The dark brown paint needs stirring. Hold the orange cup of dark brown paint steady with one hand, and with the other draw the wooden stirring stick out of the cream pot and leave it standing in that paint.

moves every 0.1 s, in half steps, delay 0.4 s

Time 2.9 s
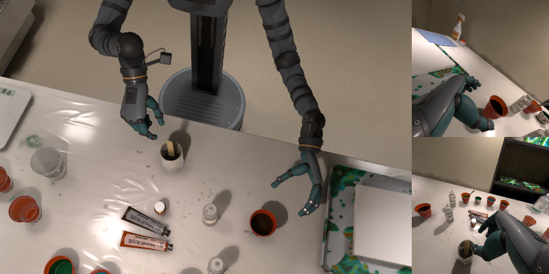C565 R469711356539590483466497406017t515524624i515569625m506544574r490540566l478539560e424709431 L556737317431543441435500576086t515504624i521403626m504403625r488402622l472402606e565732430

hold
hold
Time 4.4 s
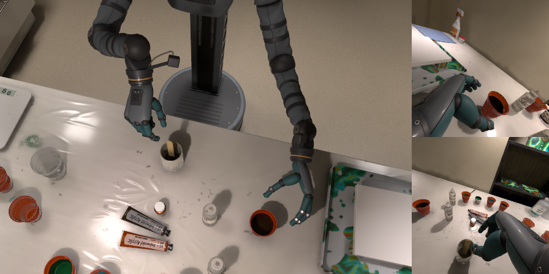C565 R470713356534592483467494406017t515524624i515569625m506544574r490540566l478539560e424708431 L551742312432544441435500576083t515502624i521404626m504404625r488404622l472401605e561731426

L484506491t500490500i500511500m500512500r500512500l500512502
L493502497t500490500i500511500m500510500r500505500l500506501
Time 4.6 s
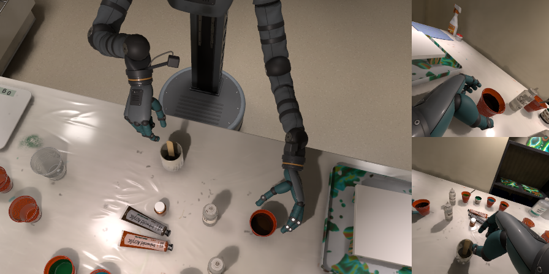C565 R470713356534592483467495406017t515524624i515569625m506544574r490540566l478539560e424708431 L545746307432544441435500576079t515499625i521405626m504404625r488407622l473408608e557730422

L497500501t500502500i500499500m500505500r500505500l500504500
Lt500499500i500500499m500499500l500503500
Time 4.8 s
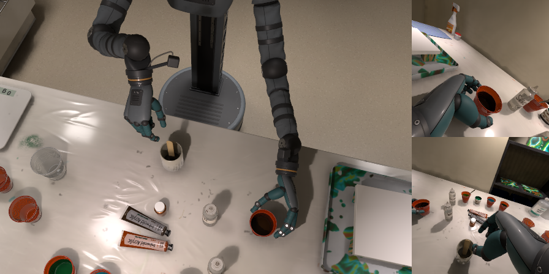C565 R470713356534592483467495406017t515524624i515569625m506544574r490540566l478539560e424708431 L542748304432544441434500575071t515496625i521409626m504410625r488410622l472407608e554728419

R499500502 Lt500494500i500502500m500499500
Lt500488499i500505499m500501499
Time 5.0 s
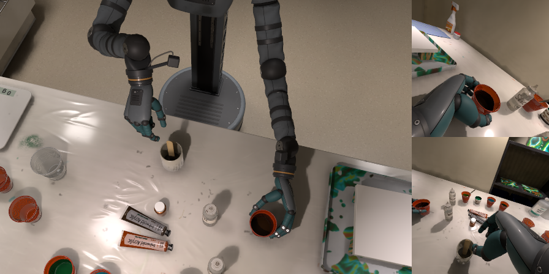C565 R470713356534592483467494406017t515524624i515569625m506544574r490540566l478539560e424708431 L541748303432544441434500575059t515491625i521415626m504418625r488418622l473416610e552727417

L498496504i500506500
Lt500489499i500508500m500505499r500502500l500502500
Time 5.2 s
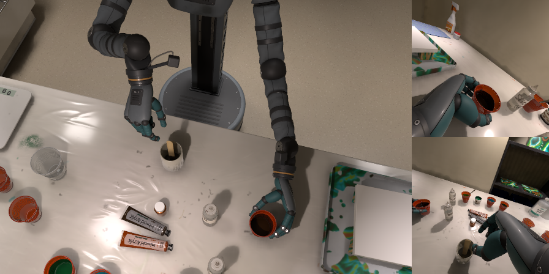C565 R470713356534592483467494406017t515524624i515569625m506544574r490540566l478539560e424708431 L541749303432544441434500575059t515492625i521416626m504419625r488420622l473417610e552727417

R501500503 L498494504i500509500m500506500r500503500l500503500
R509506499 L495488507500502500500t501490499
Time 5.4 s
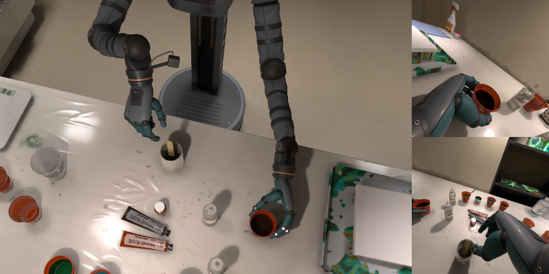C565 R470713356534592483467495406017t515524624i515569625m506544574r490540566l478539560e424708431 L541749303432544441434500575058t515490625i521416625m504418625r488421622l473419610e552727417

R518518495500502500500t500504500i500498500 L492482514
R523534492500506500500 L483482530500502500500t501489499
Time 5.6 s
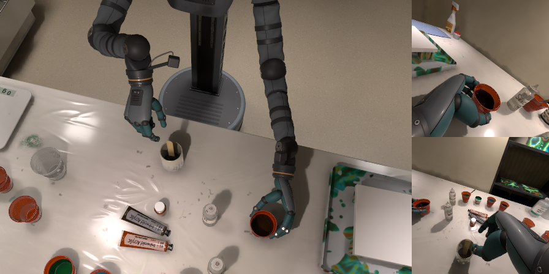C565 R470713356534592483467495406017t515524624i515569625m506544574r490540566l478539560e424708431 L541749303432544441434500575056t515488624i521416625m504418625r488422622l473420610e552727417

R522548494500508500500t501508499i501494499m500500498r500500498l501500498 L469486546500504500500
R513548499t500504500i500497500m500500501r500499500l501500500 L460492557500506500500
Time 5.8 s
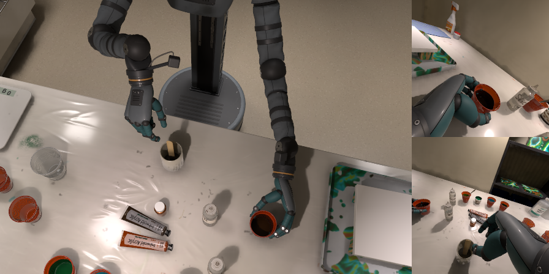C565 R470713356534592483467494406017t515524624i515569625m506544574r490540566l478539560e424708431 L540748303432544441434500575054t515488624i521417625m504420625r488424622l472422610e552727417

R504542502t500504500i500497500m500500501r500500501 L456496566500506500500
R499528502i499498501r500500501 L455498568500506500500
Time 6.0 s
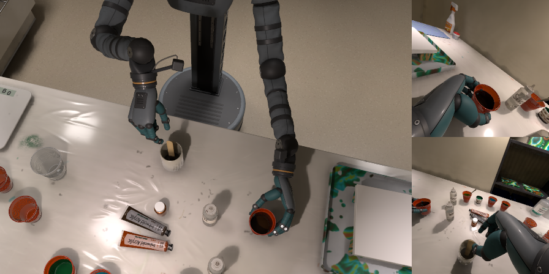C565 R473716355534592482466495406015t515526624i515568625m506544574r490540566l478539560e426708430 L540747304432544441435500576054t515488624i521418625m504420626r488424622l472422610e552728418

R497518503500500500500t500503500i500497500 L456500566497506501500e494528550
Rt499504500i500496500 L462506553497506501500e506518542
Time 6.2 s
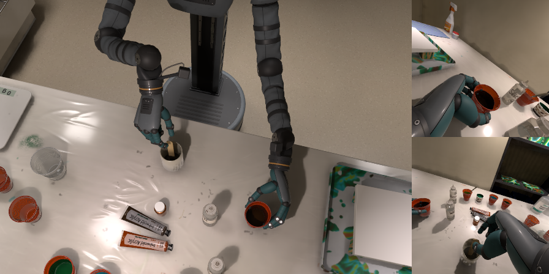C565 R475721354534592482463495407010t516530624i516565625m506543573r490540565l479539559e428711430 L536745310431544443436500577053t515487624i521418625m504420626r488424622l472422610e551732422

Rt500504500i501495500 L472512540500506500500e507512529
R499500502t499504500 L483514523
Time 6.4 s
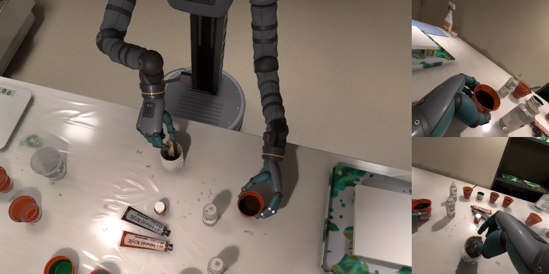C565 R476726354534592482463495407008t515531624i516565625m506543574r490540566l479539559e429713432 L531745317430544444438500578053t515487624i521418625m504420626r488424622l472422610e549736428

Rt500504500i500495500 L491514511
Rt500504500i500495500 L496508505500502500500
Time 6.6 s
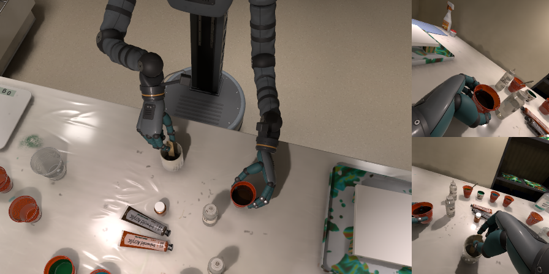C565 R475727354534592482463495407005t516533624i515563625m506543574r490540566l479539560e429714433 L527746324429544445439501579053t515487624i521418626m504420626r488424622l472422610e548740435

Rt500504500i500495500
Rt500504500i501495500
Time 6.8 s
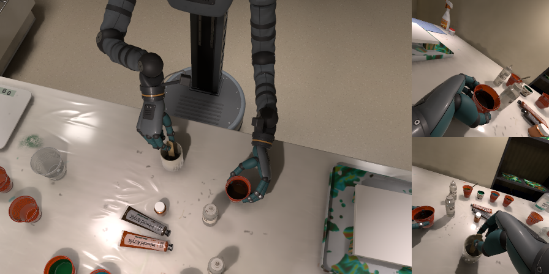C565 R475727354534592482463495407001t515535624i516560626m506543574r490540566l479539560e429714433 L524747328428544446440500580053t515487624i521418626m504420626r488424622l472422610e549741439

R499496502t500501500
R499482502t500505498i501494498m500500499r500500499l500500499
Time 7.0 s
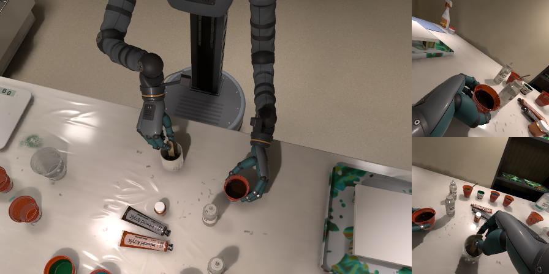C565 R475727354534592482463495407000t515538624i516557626m506543574r490540566l479539560e429715433 L524749328428544447441500580053t515487624i521418625m504420626r488424622l472422610e549742440

R499464502t501509496i502490496m500500497r500500497l500500497 Lt502490499i499507499
R499436502t501512495i501490495
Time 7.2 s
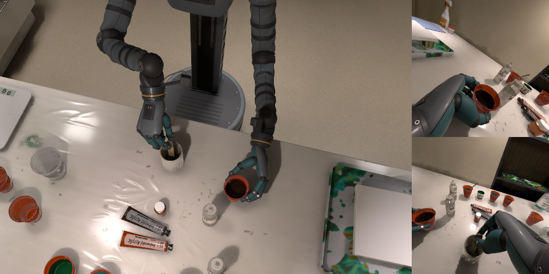C565 R475727354534592482463495407000t515540625i516555626m506543574r490540566l479539560e429714433 L524749328427544447441500581053t515487624i521418626m504420626r488424622l472422610e549742440

R499414502m500500497r500500497e501448472
R504406500i501489496m500500497r500500497l501501498e496428468
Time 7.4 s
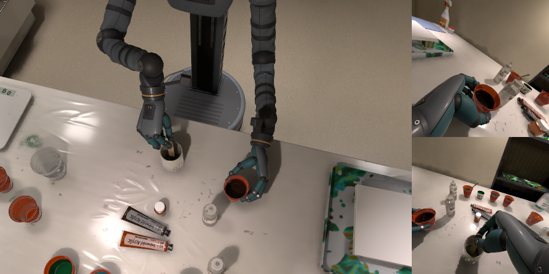C565 R475727354534592482463495407000t515539625i517554626m506543574r490540566l479539560e429714433 L524749328427544447441500581053t515487624i521418626m504420626r488424622l472422610e549742440

R508412497t502510497i502489496m500500497l501501498e504430471
R516438489m500500497r500500497l501501498e519446476
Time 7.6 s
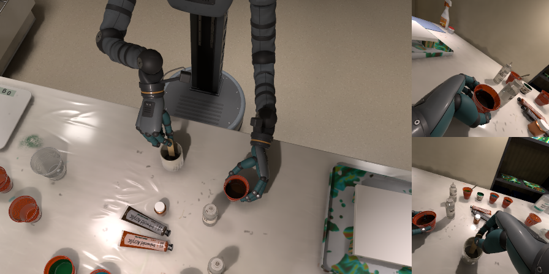C565 R475722354534592482463495407000t515540624i517553625m506544573r490540564l479539558e429713431 L524749328427544447441500581053t516487624i521418625m504420626r488424622l472422610e549742440

R522466484m500500497r500500497l500500498
R516486489
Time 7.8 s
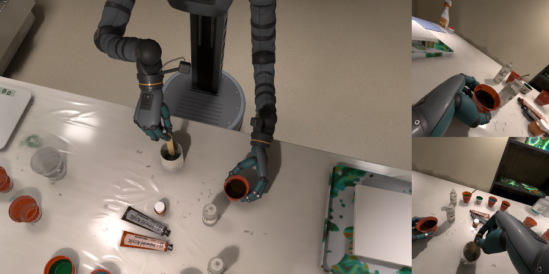C565 R476712354534592481463495407000t515541623i516553625m506544571r490540563l479539557e429707428 L524749328427544447441500581053t516487624i521418625m504420626r488424622l472422610e549742440

Rm500500497r500501497l500500498
R497498501
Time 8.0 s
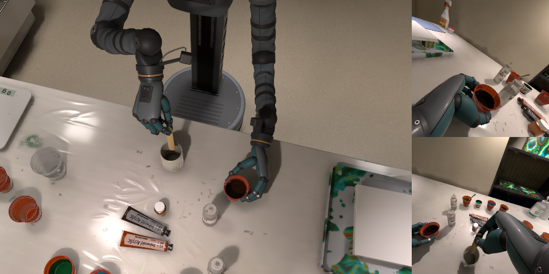C565 R477703353534592481463495407000t515541624i516553625m506544569r490540561l479540555e429699425 L524749328427544447441500581053t516487624i521418625m504420626r488424622l472422610e549742440

Rm500500497l500501498 Lt499490499
hold
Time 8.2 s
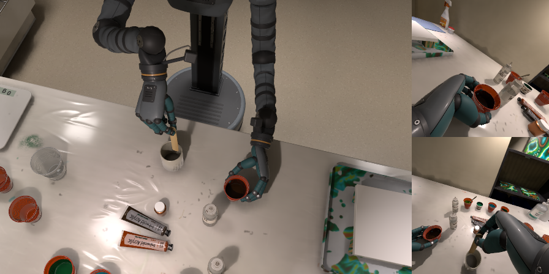C565 R480700351534592482463495407000t515541624i517553625m506544567r490540560l479540554e432695423 L524749328427544447441500581053t516487624i521418625m504421626r488424622l472422610e549742440

R503500503t502511496m500501498r499501499
R519500497496492498500
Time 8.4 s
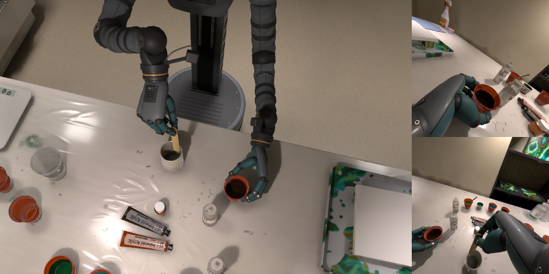C565 R480700350534592482463495407000t515541624i517553625m506544566r490540558l479540553e433695423 L524749328427544447441500581053t516487624i521418625m504421626r488424622l472422610e549742440

R540498489494484499500
R565498480489476500500r500502499
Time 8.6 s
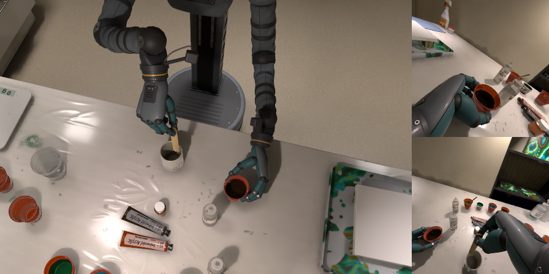C565 R480700350534592482463495407000t515541624i517553625m506544564r490541557l479541552e433695423 L524749328427544447441500581053t516487624i521418625m504421626r488424622l472422610e549742440

R585498475487470499500e537486490
R590500473486466498500e529470489
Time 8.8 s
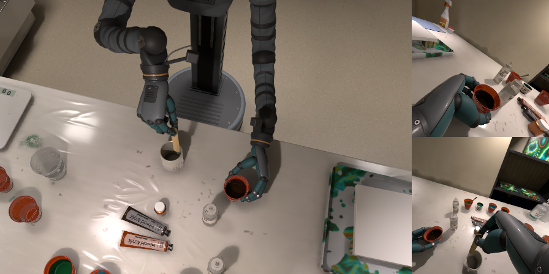C565 R480700350534592481464495407000t515541624i517553625m506544563r490541557l478541551e433695423 L523749328427544447441500581053t516487624i521418625m504421626r488424622l472422610e549742440

R588500473483466499500e526462490
R586508472484466497500e533460490
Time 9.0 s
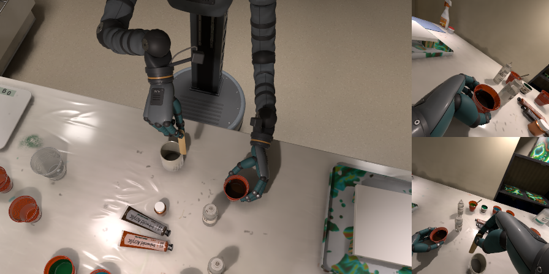C565 R486700348535592482471492405000t515541624i517553625m506545563r490542556l478541551e435695422 L523749328427544447441500581053t516487624i521418625m504421626r488424622l472422610e549742440

R581520474486466498500e540468493
R561540480486472498500e532488496
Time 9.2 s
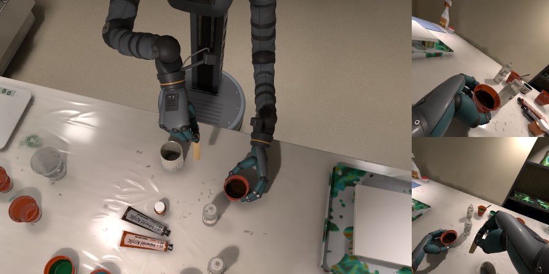C565 R496700345538591482483488402000t515541624i517553625m506545563r490543556l478541551e439693421 L524749328427544447441500581053t516487624i521418625m504421626r488424622l472422610e549742440

R540560487488480497500e522506499
R519576495494490498500e510518502
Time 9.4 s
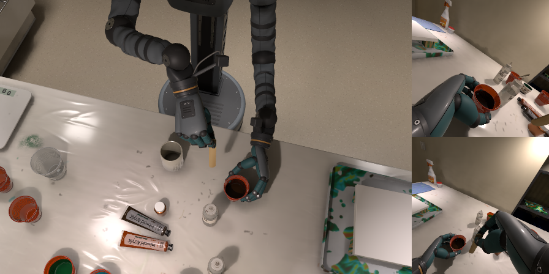C565 R506701341540590482496482402000t515541624i517553625m506545563r490543556l478541551e442689420 L524749328427544447441500581053t516487624i521418625m504421626r488424622l472422610e549742440

R504582502e498516504
R497572503e499512502
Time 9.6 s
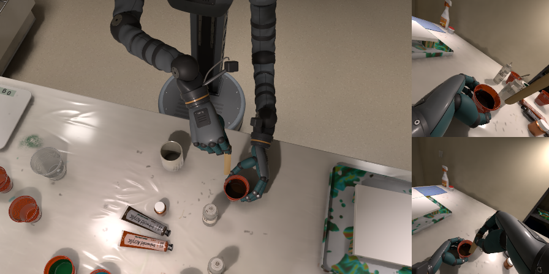C565 R515704338543589483509477403000t515541624i517553625m506545563r490543556l478541551e447685419 L524749328427544447441500581053t516487624i521418625m504421626r488424622l472422610e549742440

R497556503498500499500e504512502
R498540504
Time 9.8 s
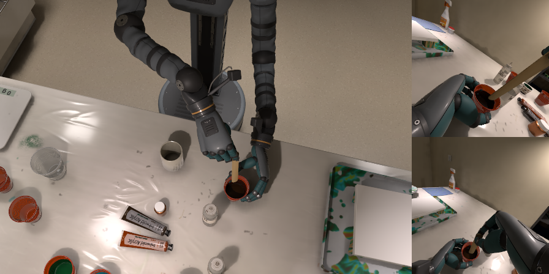C565 R519711337544588483515474405000t515541624i517553625m506545563r490543556l478541551e449685419 L524749328427544447441500581053t516487624i521418625m504421626r488424622l472422610e549742440

R498524506
R498510506
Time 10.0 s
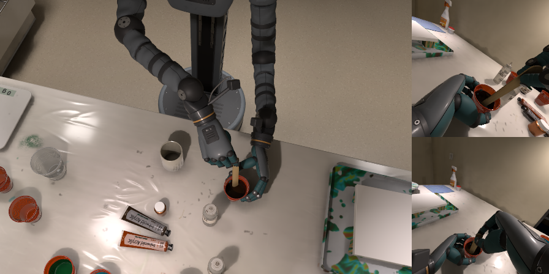C565 R519720337545588483515474405000t515541624i517553625m506545563r490543556l478541551e449687419 L524749328428544447441500581053t515487624i521418625m504421626r488424622l472422610e549742440

Lt500488499i500508500m500505499r500501500
Lr500502500l500502500
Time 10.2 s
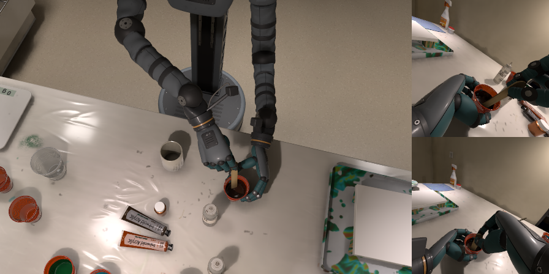C565 R519726337545588482515473405000t515541624i517553625m506545563r490543556l478541551e449688419 L524749328427544447441500581053t515487624i521418625m504421626r488424622l472422610e549742440

hold
hold
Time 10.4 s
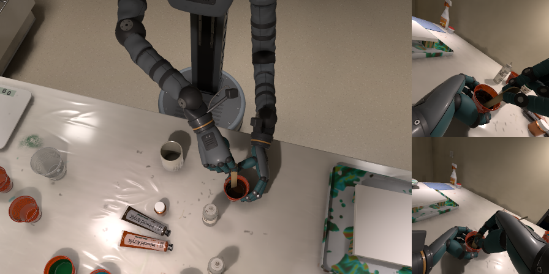C565 R519728337545587482515473405000t515541624i517553625m506545563r490543556l478541551e449690419 L524749328427544447441500581053t515487624i521418625m504421626r488424622l472422610e549742440

hold
hold
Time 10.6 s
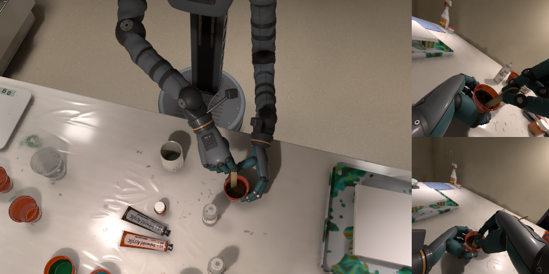C565 R519728337545587482515473405000t515541624i517553625m506545563r490543556l478541551e449690419 L524749328427544447441500581053t515487624i521418625m504421625r488425622l472422610e549742440

R498498506
hold
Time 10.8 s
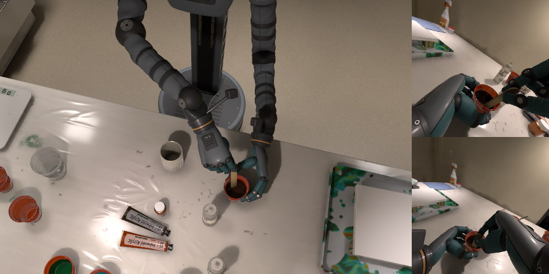C565 R519728337545587482515473405000t515541624i517553625m506545563r490543556l478541551e449690419 L524749328427544447441500581053t515487624i521418625m504421625r488426622l472424610e549742440

hold
hold
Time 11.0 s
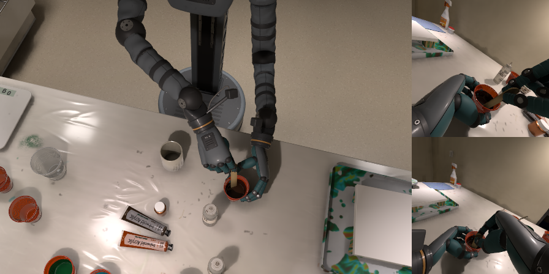C565 R519728337545587482515473405000t515541624i517553625m506545563r490543556l478541551e449690419 L524749328427544447441500581053t515487624i521418625m504421625r488426622l472424610e549742440

hold
hold
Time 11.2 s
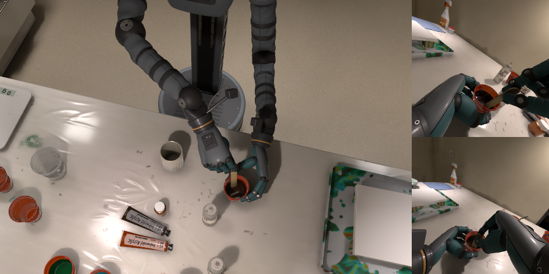C565 R519728337545587482515473405000t515541624i517553625m506545563r490543556l478541551e449690419 L524749328427544447441500581053t515487624i521418625m504421625r488426622l472424610e549742440

Rt502508498i501493498
Rt500502499i500498499
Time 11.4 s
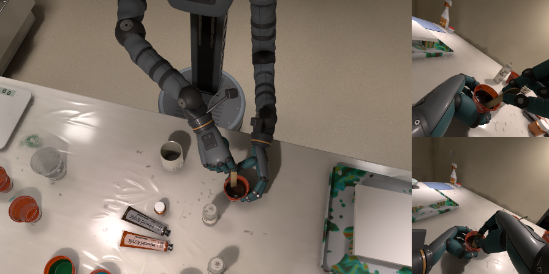C565 R519728337545587482515473405000t515541624i517553625m506545563r490543556l478541551e449690419 L524749328427544447441500581053t515487624i521418625m504421625r488426622l472424610e549742440

Rt500499500i500501500
Rt500498500
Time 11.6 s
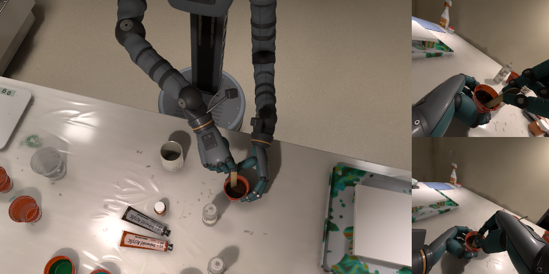C565 R519728337545587482515473405000t515541624i517553625m506545563r490543556l478541551e449690419 L524749328427544447441500581053t515487624i521418625m504421625r488426622l472424610e549742440

Rt500498500i500502500
Rt500498500i500502500
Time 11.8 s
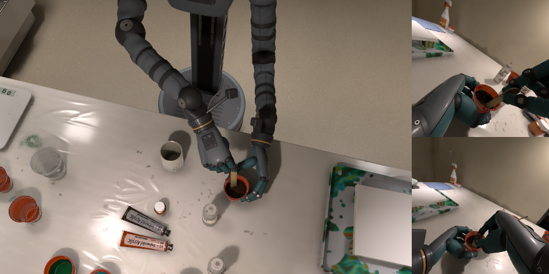C565 R519728337545587482515473405000t515541624i516553626m506545563r490543556l478541551e449690419 L524749328427544447441500581053t515487624i521418625m504421625r488426622l472424610e549742440

Rt500494500i499507500m500500502r500499502l500499502
Rt500493500i499508500m500499505r500498504
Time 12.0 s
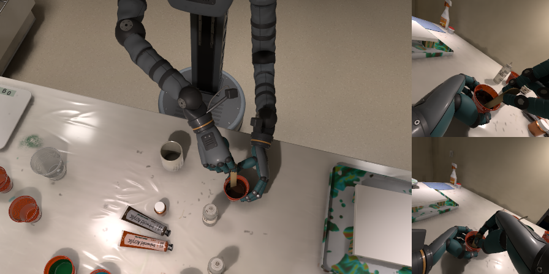C565 R519728337545587482515473405000t515540624i516554626m506545563r490543556l478541551e449690419 L524749328427544447441500581053t515487624i521418625m504421625r488426622l472424610e549742440

Rt500493500m500499504r500497505l500498505
Rm500499507r500499506
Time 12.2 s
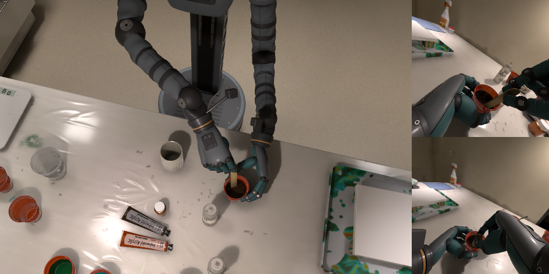C565 R519728337545587482515473405000t515539624i516555625m506545563r490543556l478541551e449690419 L524749328427544447441500581053t515487624i521418625m504421625r488426622l472424610e549742440

Rm500500504r500500504
Rm500501504r500501503l501500502
